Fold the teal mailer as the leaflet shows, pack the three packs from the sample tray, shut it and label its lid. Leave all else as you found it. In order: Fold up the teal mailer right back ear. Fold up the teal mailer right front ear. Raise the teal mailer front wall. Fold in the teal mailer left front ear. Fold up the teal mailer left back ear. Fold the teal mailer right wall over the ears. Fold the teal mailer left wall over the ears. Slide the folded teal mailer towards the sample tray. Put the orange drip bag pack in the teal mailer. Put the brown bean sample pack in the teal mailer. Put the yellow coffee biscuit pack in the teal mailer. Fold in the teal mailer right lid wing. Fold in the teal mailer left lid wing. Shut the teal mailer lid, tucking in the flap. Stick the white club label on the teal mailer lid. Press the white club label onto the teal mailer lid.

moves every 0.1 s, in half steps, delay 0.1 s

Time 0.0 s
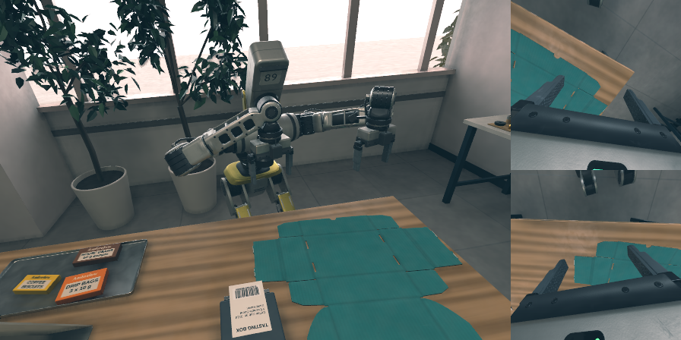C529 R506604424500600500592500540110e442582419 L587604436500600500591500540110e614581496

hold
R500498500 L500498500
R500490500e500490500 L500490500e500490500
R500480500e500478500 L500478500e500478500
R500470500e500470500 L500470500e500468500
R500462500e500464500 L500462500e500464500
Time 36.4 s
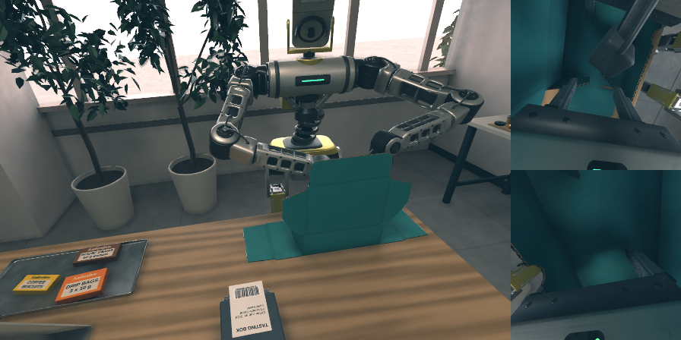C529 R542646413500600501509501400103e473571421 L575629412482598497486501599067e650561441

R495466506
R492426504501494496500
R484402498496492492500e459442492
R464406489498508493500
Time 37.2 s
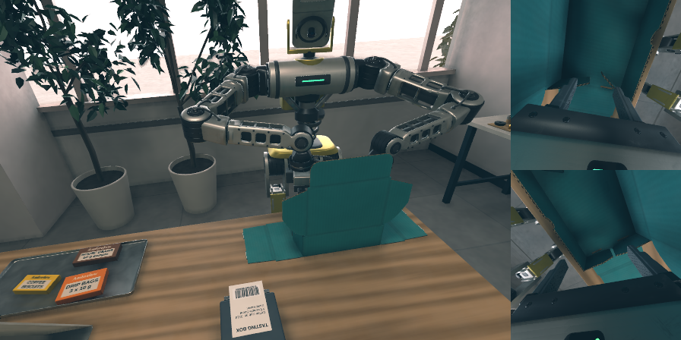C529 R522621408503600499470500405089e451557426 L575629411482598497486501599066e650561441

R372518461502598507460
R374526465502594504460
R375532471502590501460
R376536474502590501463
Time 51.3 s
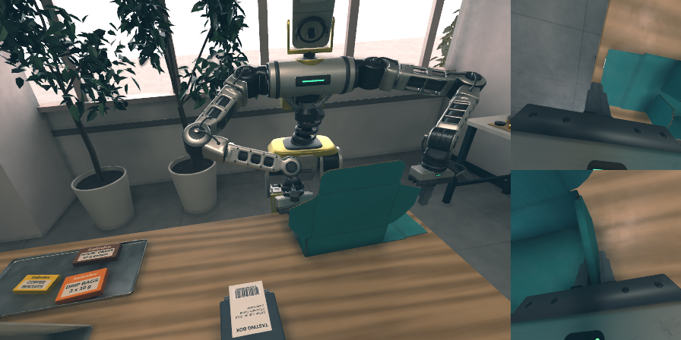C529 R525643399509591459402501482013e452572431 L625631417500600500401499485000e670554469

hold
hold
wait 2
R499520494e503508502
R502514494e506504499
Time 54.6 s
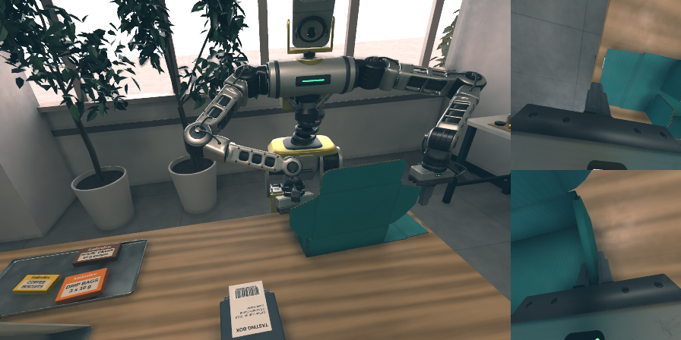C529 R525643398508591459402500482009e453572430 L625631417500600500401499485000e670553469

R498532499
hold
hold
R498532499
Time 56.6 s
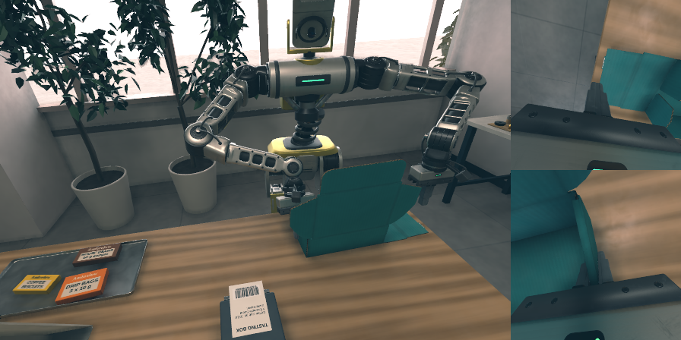C529 R525643398507591459402500482010e453572430 L625631417500600500401500485000e670553469

R501536498
hold
hold
hold
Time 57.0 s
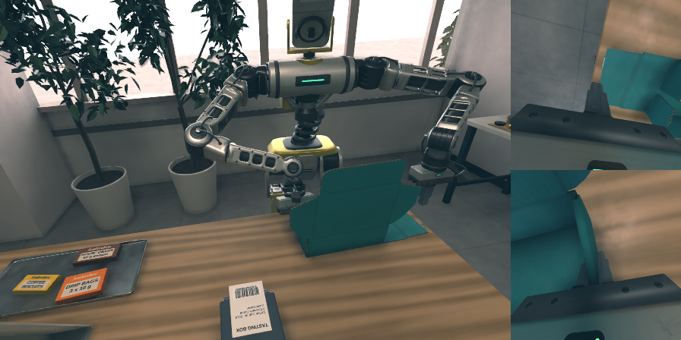C529 R525643398507591459402500482010e453572430 L625631417500600500401500485000e670553469

hold
hold
hold
R502518497490500497500
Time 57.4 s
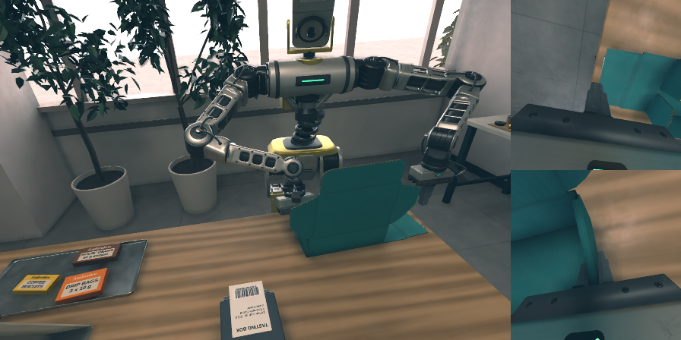C529 R525644398507591459402500482010e453572430 L625631417500600500401500485000e670553469

R504502495
R504500495
R502502494
hold
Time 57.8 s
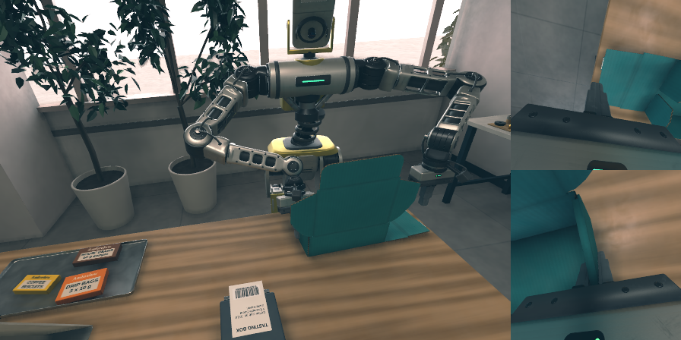C529 R526643398508590457402500481010e453572431 L625631417500600500401500485000e670553469

R500506497
R500506497496500499510 L502506501501498498500
R502512497 L505528511501496498500
R503518500 L509552519500494500500
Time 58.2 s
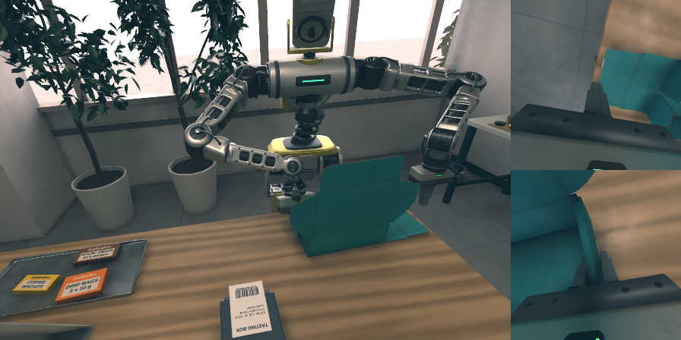C529 R526642397509590456402500481020e453572430 L625633418500600500401500484000e670554469

L507560515
L502556504500498500500
R500516503496502499491 L497544498
L496532499
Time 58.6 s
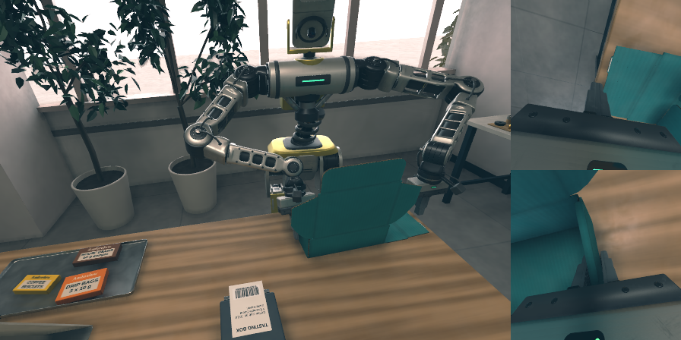C529 R526643397509590458402501481017e453572430 L626645420500600500402500482000e669558468

L490518497
L485506497
L485500497
L490494497
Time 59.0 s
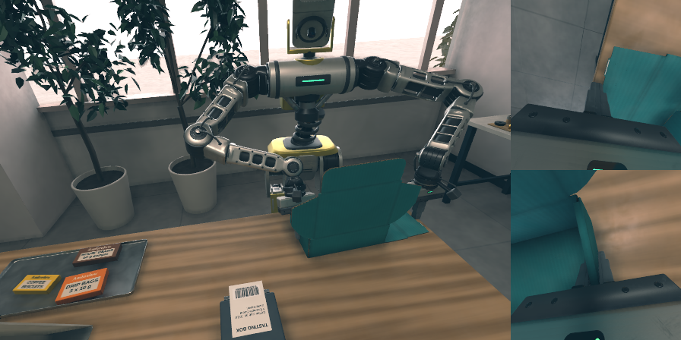C529 R526643397509590458402501481011e453572431 L624647419500600500402500482000e668559467

L492484497
L490476497
L485470497
L478464496
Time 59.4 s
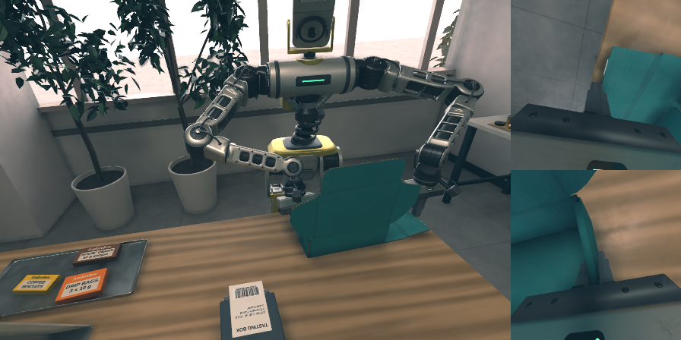C529 R526643397509590458402501481011e453573431 L624643419501600500402501481000e668559467

L470458493
L465460494499502509500
L462472495493502540500
L464486496489502569500
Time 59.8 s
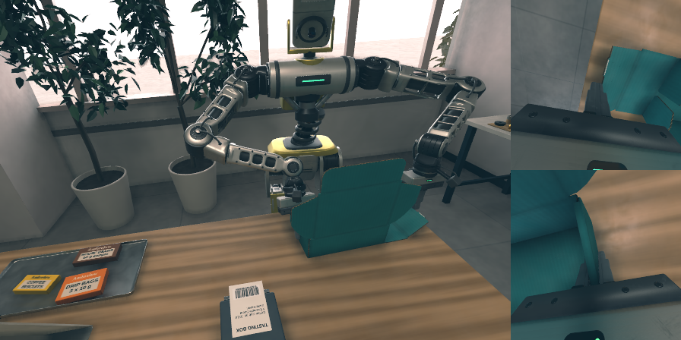C529 R526643397509590458402501481011e453572430 L619634418491600499402491482000e670555470

L471498499487502579500
L477504501487500575500
L480516500490500557500
L479524502492500539500
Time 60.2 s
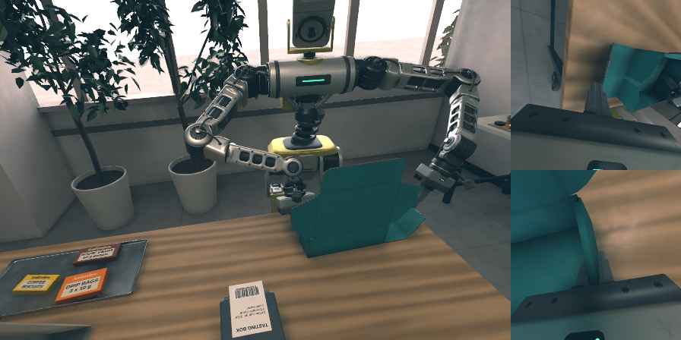C529 R526643397509590457402501481011e453572430 L616633417444582489419443485000e673553481

L470508500490496530500
L458486499488492526514
L464466489484490525500
L464472489484490525540
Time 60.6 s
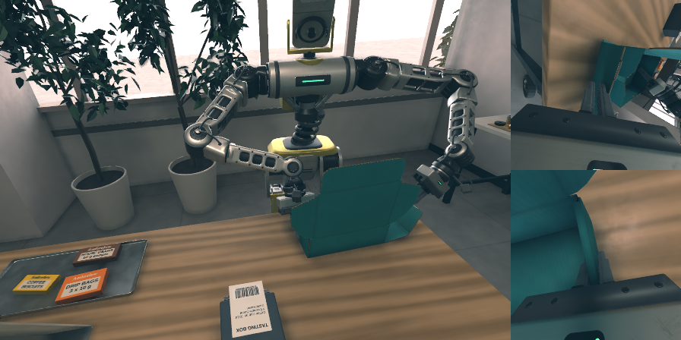C529 R526643397509590458402501481011e453573431 L610631417431569480432428487014e673554482

L452484485487488521539
L441492482488488513525
L436494483490488503500
L439494482494488491494
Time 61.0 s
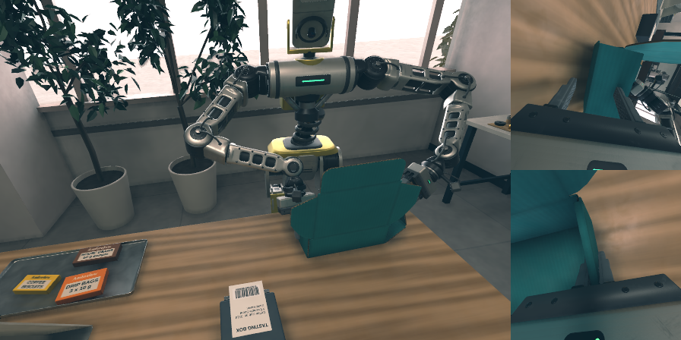C529 R526643397508590458402501482011e453573430 L599628414425557468443419490069e673556483

L453496486495490486500
L474498491495492486500e496482468
L485500497498496489500e498474469
L487500498501498488500e498484476
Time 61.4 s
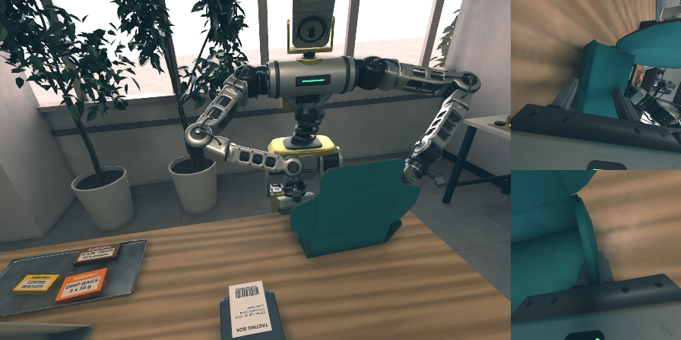C529 R526643397508590458402501482011e453572430 L590627412433563460436424489063e672554475

L490502497499496487500e495492479
L487502498498496489500e495504486
L488500496498496489500
L491502496499496487500
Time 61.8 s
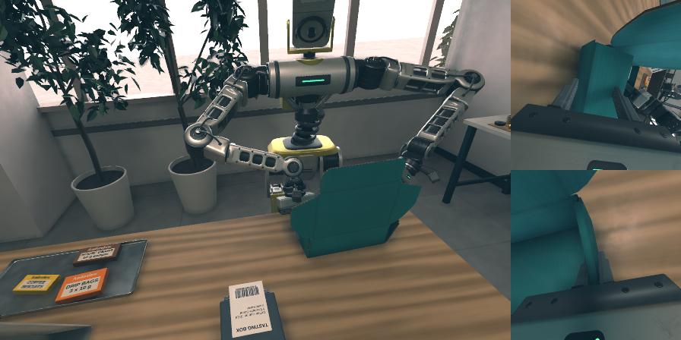C529 R526643397509590458402501482011e453573430 L588626411439567458431429488063e671553473

L489502495499496487500
L488502493499496487489
L483504493498494472500
L480506490496492448500
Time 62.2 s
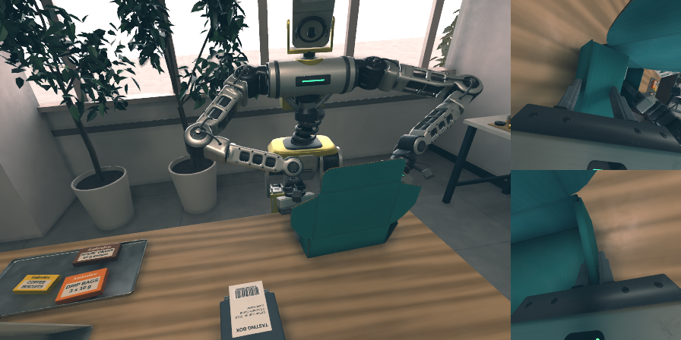C529 R526643397509590458402501482011e453573430 L585627411448573456424437486052e670557471

L477506488497490433495e441544400
L479510487500494426500e415540376
L485518489503498428493e400534383
L493530492505498449500e419526421
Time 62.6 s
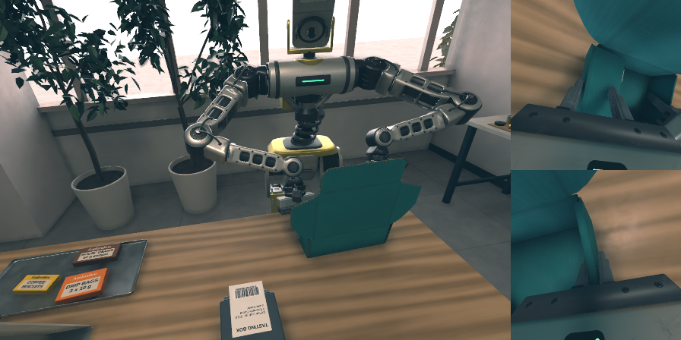C529 R526643397508590457402501482011e453573430 L580629408496588453403486482040e653567447

L499538494504500471500
L504542498503500485500
L504538501
L509528501
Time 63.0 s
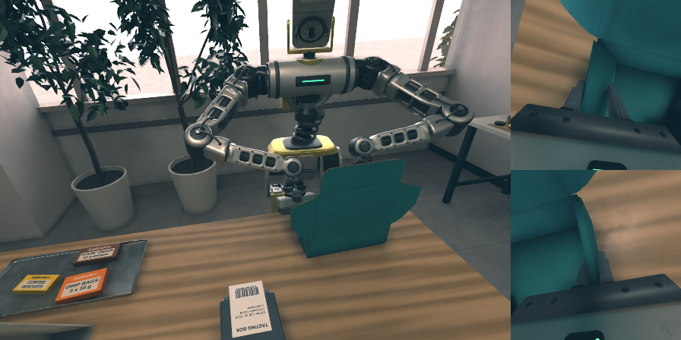C529 R526643397509590457402501482011e453573430 L580636408509589455402500481040e646571442

L516518502502500501480
L518512503
R502516501494500501500 L513506502501500498461
hold
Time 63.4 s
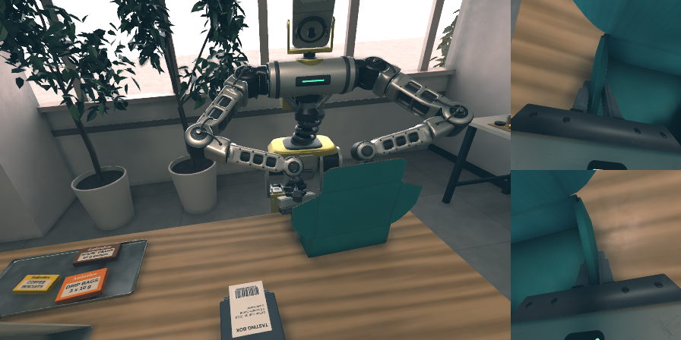C529 R527643397508590457402500482011e453573430 L584638408509589455402500481010e648571444

L497504498500502500500
hold
hold
hold
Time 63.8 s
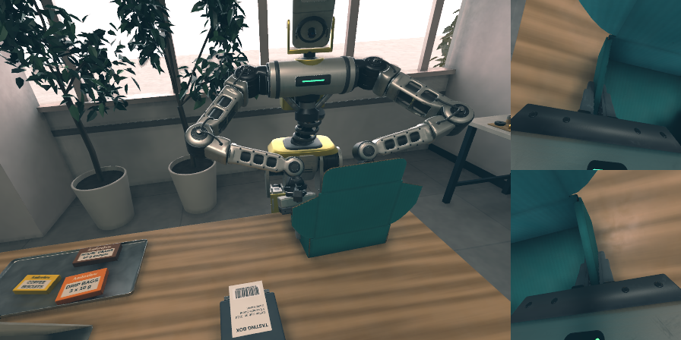C529 R527643397508590457402500482011e454573430 L584638408508589455402500481008e648571444

hold
hold
hold
hold
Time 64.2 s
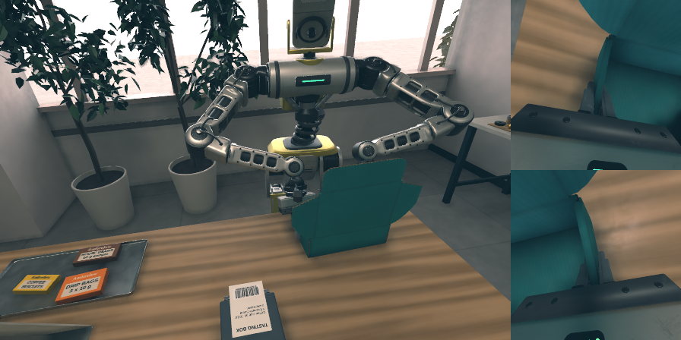C529 R527643397508590457402500482011e453573430 L584638408509589455402500481008e648571444

hold
R500510497e500500500 L497514498500500500508
R502504497496498499500 L498526499
R502504497 L500536500
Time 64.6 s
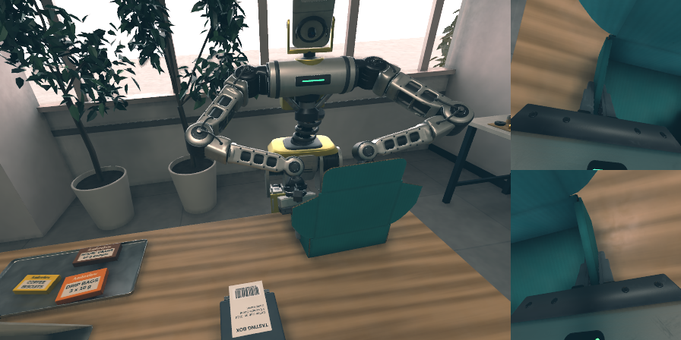C529 R527643397508590458402500481011e454572430 L584639408509589454402500481009e648572444

L499538502503500500508
L499538502
R501506498496500499500 L497538500
L498540499
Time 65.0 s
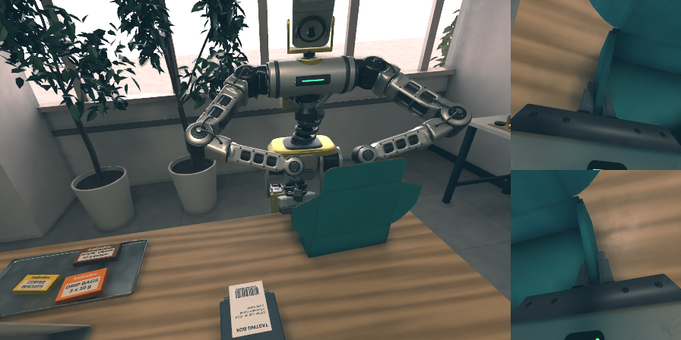C529 R527642397508590457402500481011e454572430 L584643409509590457402500480010e647573445

L500536497
L500536497
L499536494
hold
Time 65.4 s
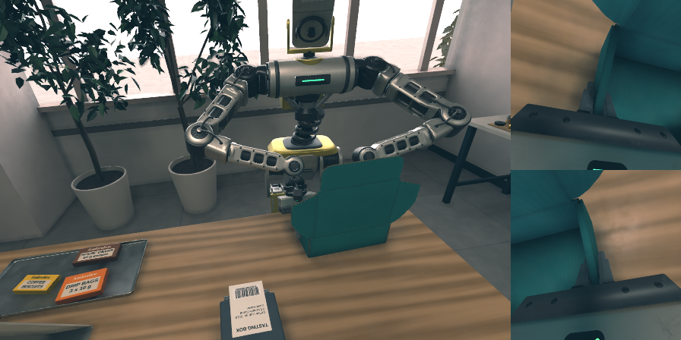C529 R527642397508589456402500481011e454572430 L584643409508591459402500480010e647573445

R500502497500500500500 L500502497500500500500
hold
hold
L500502500
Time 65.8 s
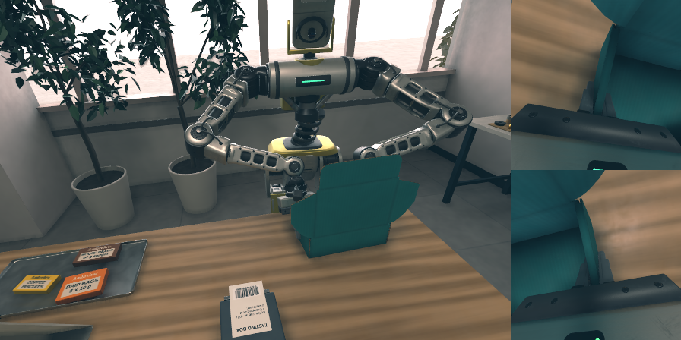C529 R527642397508590457402500481011e454572430 L584643409508592461402500480009e647573444

hold
R500504500500500500489 L500502497496500499490
R501504498497500500500 L502496494488500499500
L501494491485502497500
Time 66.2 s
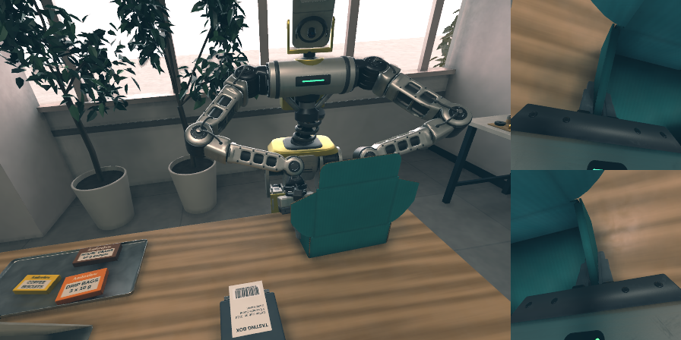C529 R527642397508589456402500481009e454572430 L584643409508591459402500480009e648573445

hold
R500504500 L500494493
R500498500 L500488493
R486484505503502500500 L487474491491504499500
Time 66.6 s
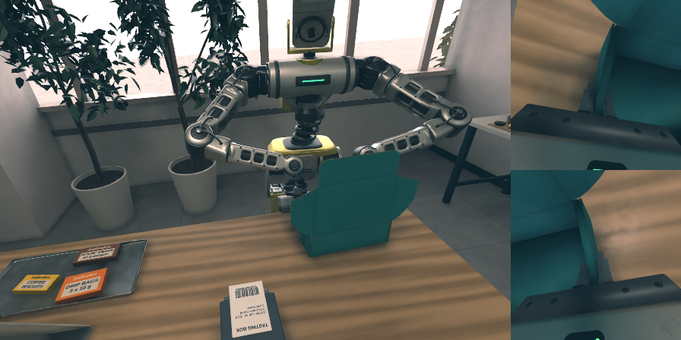C529 R527641396509588453402500481009e453572430 L584642408509590457402500481009e648573445

R457464511504510501500 L460458483493512500500
R437452516506516502500 L440448476494518501500
R431450517506518502500 L433444473494520501500e462480460
R445460514506514502500 L446454478494516501500
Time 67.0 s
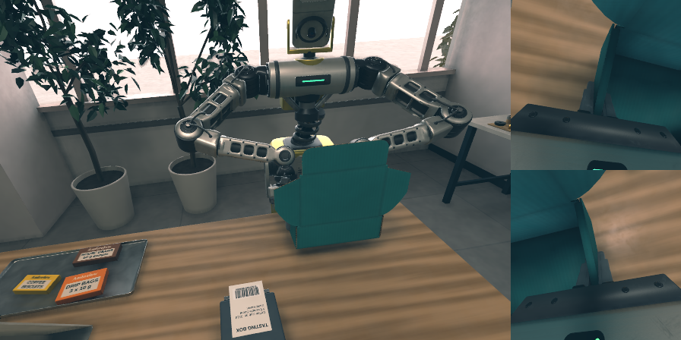C529 R517633398505588452400501491009e446568433 L575633405505590456401501490009e644571440

R471480509 L471476489
hold
hold
L500498497
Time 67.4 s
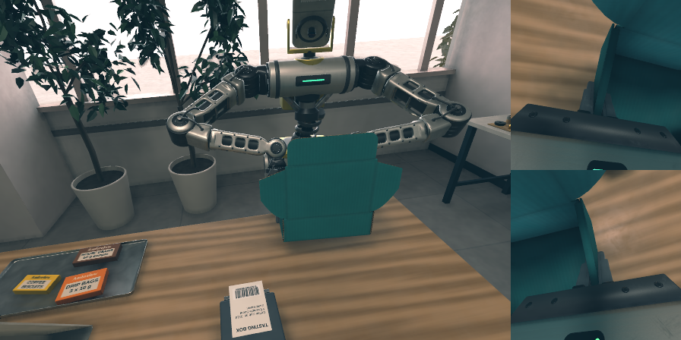C529 R512628399503588452400500495009e440565436 L570629403503590456400501495009e639568436

B499500498
B497500492
R500502503 B493500482
B489500471
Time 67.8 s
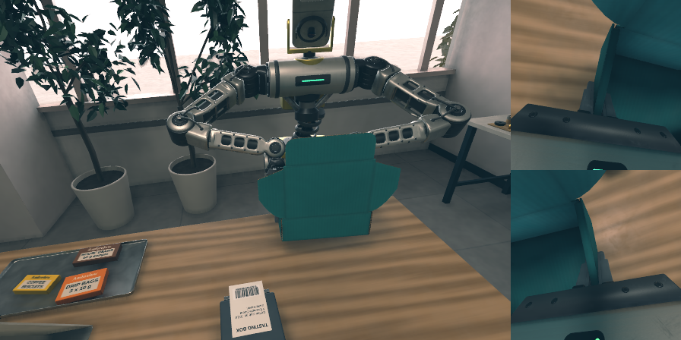C529 R510629401502588452400501497009e440565438 L569629403502590456400501497009e639568435

R499502504 B485501461
B482501453
R499502504 L498498499 B479501445
R498502503504500501500 L497498498 B477501438
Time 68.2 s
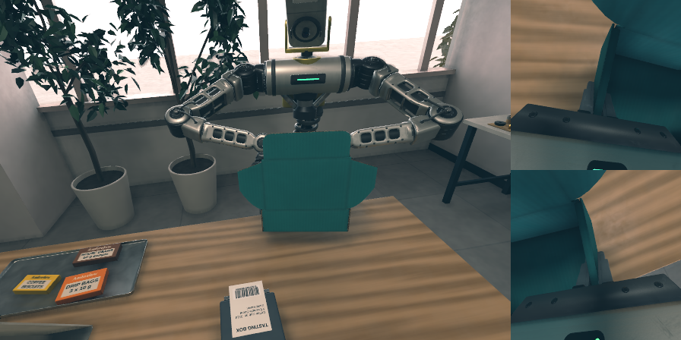C529 R497629413496588453400501510009e433565456 L556629408497590456400501509009e631568431

B474502432
L498498499 B472502427
L500498500495500504500 B471502423
L498498499 B471502421
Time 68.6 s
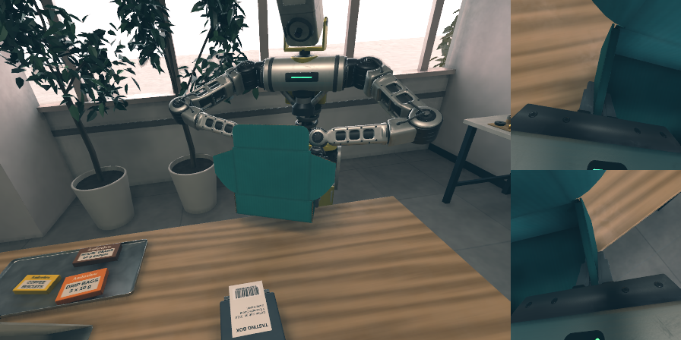C529 R480629436486588454405501531009e426565491 L536629419487589457405501531009e615568426

B470502421
L498498499494500505500 B470502422
B471502423
B473502426
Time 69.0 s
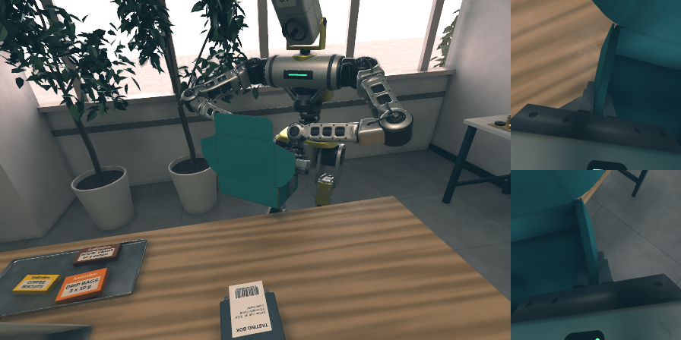C529 R465628471474587459417501555009e430565543 L515629439476589462416501555009e590568425

L498498499495500506500 B474502431
B476502437
L498498499 B479501443
B482501451
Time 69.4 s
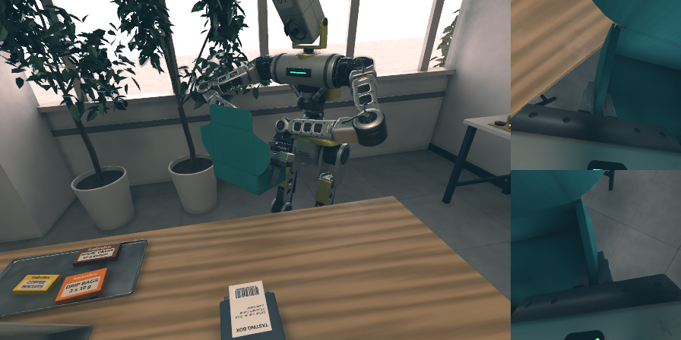C529 R461628497466587465429501570009e440565575 L503629456469589467429501570009e575569428

R503504500 B485500460
L500498497495500506500 B488500470
R503502500 B492500480
B496500489
